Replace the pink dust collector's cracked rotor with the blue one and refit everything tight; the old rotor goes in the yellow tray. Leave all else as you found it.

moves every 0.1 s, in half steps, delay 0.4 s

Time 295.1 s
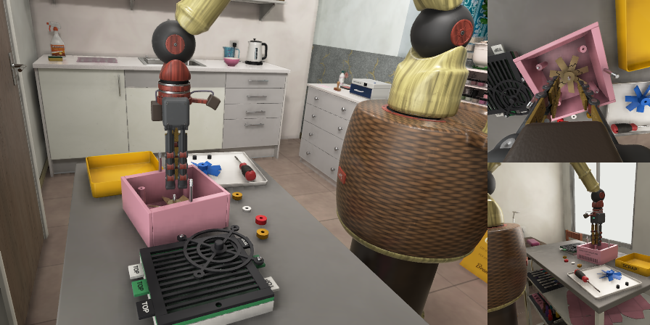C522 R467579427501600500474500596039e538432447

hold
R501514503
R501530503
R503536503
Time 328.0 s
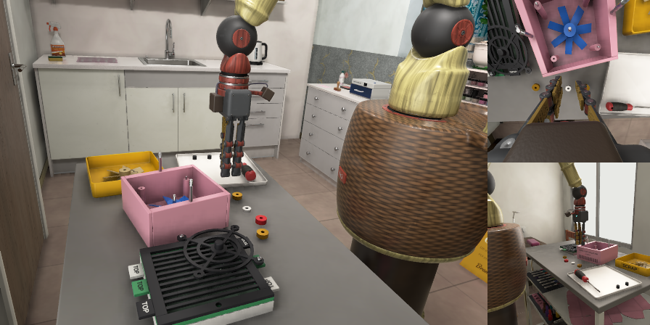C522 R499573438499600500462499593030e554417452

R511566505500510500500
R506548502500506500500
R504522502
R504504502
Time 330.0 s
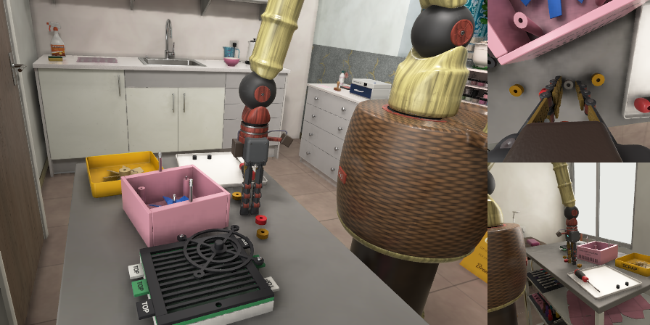C522 R510600442500600500476500597030e545432451

hold
hold
hold
hold
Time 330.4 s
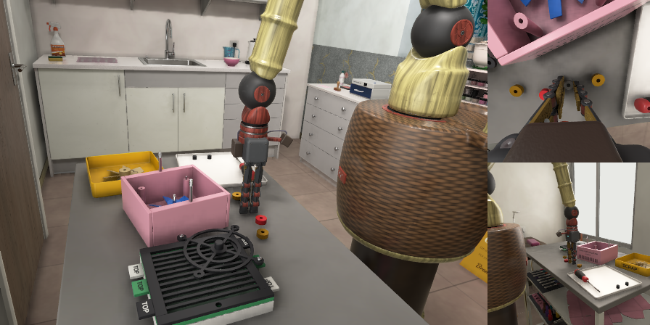C522 R510600442500600500476500597019e545432451

hold
R502498501
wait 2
R502480501
R502458501
R502432501
R503418503
R492416499500498500500
R480426496
R463442489
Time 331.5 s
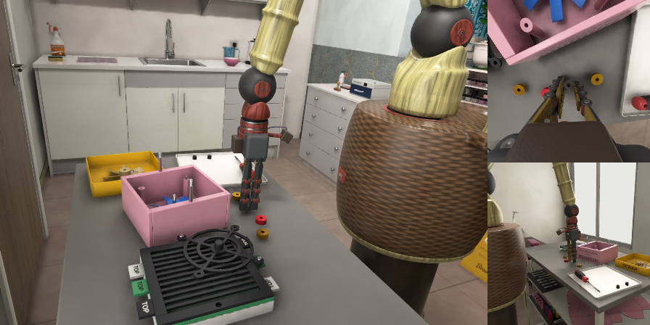C522 R509596441500600500476500597019e547429451

R448458485
R430474480
R419488475
R411496474500498500500
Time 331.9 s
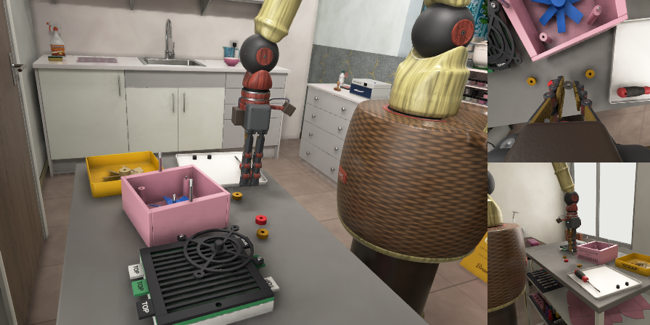C522 R508579441499600500475500597019e556417453

R409498473
R411500474
R419498475
R436498482
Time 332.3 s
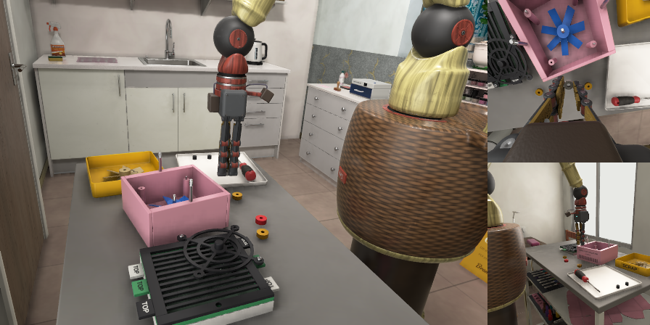C522 R493573436500600500475500597019e552418451

R457498489
R481496494
hold
hold
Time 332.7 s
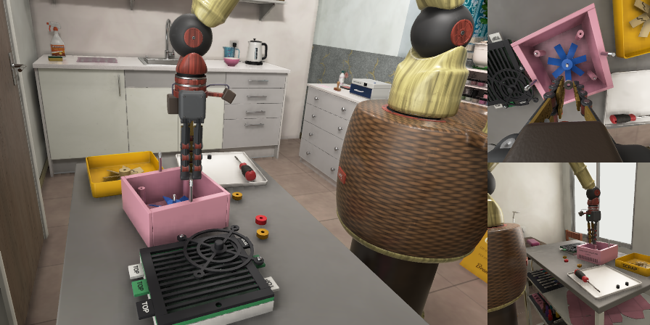C522 R473574430501600501474499597019e542426448

R503496503499498502500
R501498503
hold
R501500503
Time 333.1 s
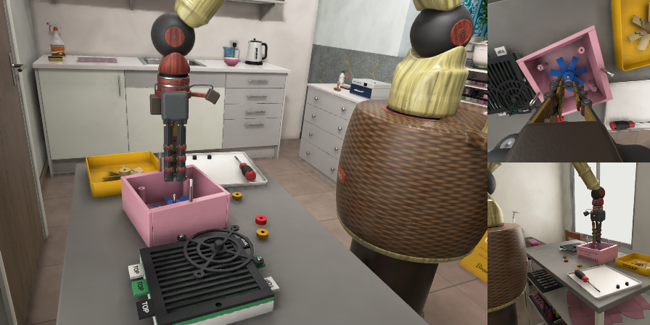C522 R467574427500600501474499597019e539429447

R502514501
R502532501498500499500
R502542501
R501538503
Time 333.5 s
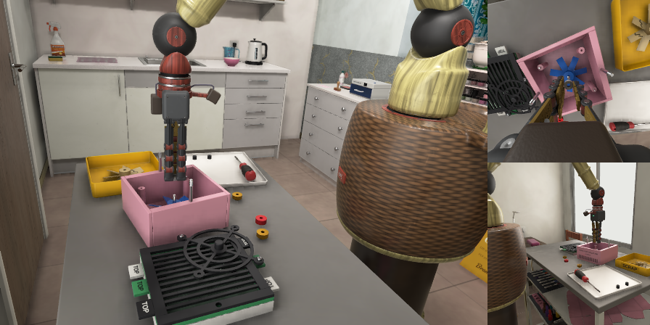C522 R467574428499600500474500596019e539429447

R503520503
hold
hold
hold
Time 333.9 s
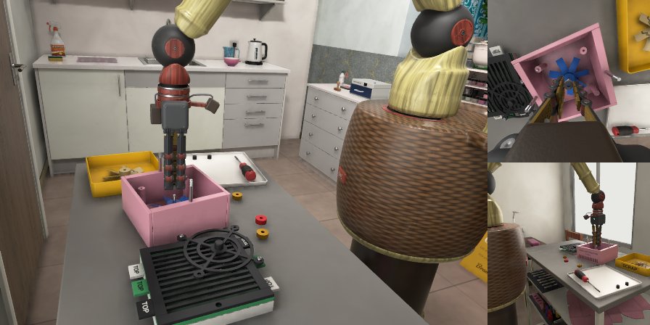C522 R467581427500600500474500596019e536433446

R501498503
R501502503
R502506501
R502508501
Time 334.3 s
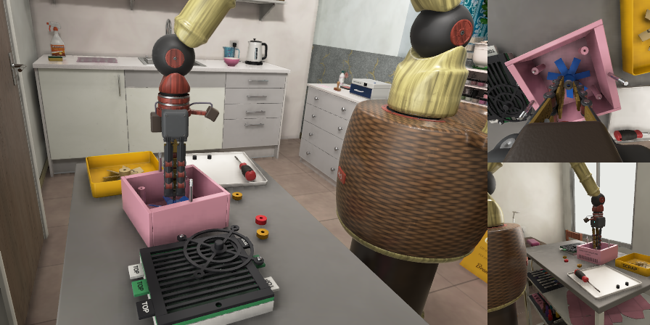C522 R467584427500600500474500596019e535435446

R502508501
R501506503
R501506503
R501508503
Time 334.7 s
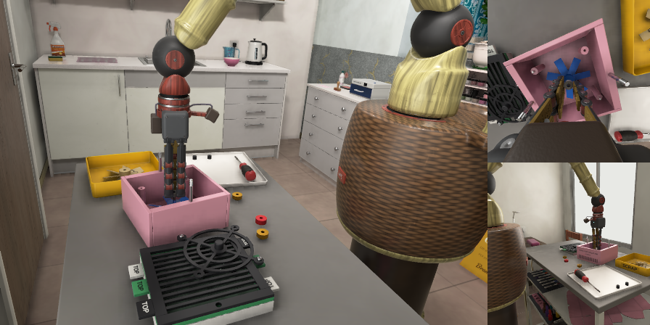C522 R467585427500600500474500596019e535436446

R502508501
R502508501
R502506501
R501502503
